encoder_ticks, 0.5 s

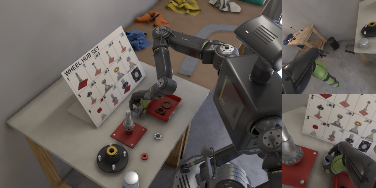R joints 85 48 -100 133 -139 100 -39, 430 -188 29, 24 19 -95, 65 -76 1, 27, tips 15 18 125, 15 76 126, 6 44 74, -10 40 66, -21 39 60. L joints 51 73 -11 122 77 -101 34, 400 361 224, 0 0 -100, -100 0 0, 96, tips 15 12 123, 21 -106 124, 4 -106 125, -13 -107 122, -28 -104 102. Torso joints 336. Base. Camera 539 612 989, -11 -68 -72, -99 16 0
3016,2600,914,3566,465,3181,1601,27,15,18,125,15,76,126,6,44,74,-10,40,66,-21,39,60,2626,2877,1920,3432,2928,895,2437,96,15,12,123,21,-106,124,4,-106,125,-13,-107,122,-28,-104,102,336,0,0,2048

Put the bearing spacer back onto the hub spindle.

3016,2600,914,3566,465,3181,1601,1,15,28,125,15,64,126,6,44,73,-10,40,66,-21,40,59,2626,2877,1920,3432,2928,895,2437,96,15,12,123,21,-106,124,4,-106,125,-13,-107,122,-28,-104,102,336,0,0,2048
